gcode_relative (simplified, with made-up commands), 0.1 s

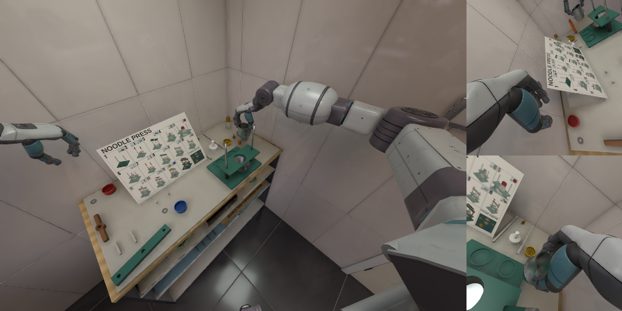R 805 -265 1024, -1 -1 -100, 90 44 -2, 56, tips 22 18 153, 34 95 155, 9 95 155. L 658 468 1134, 13 16 -98, -76 65 1, 31, tips 22 -32 153, 34 -83 154, 9 -84 155. Base. Head -15 46. Camera 120 -21 1540, 67 -18 -72, -26 -97 0

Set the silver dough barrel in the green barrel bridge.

T1 G91 G1 X-9.9 Y15.5 Z4.5 A-0.2 B-0.2 C3.7 S40.9
T2 G91 G1 X0.0 Y0.0 Z0.0 A0.0 B0.0 C0.0 S31.1
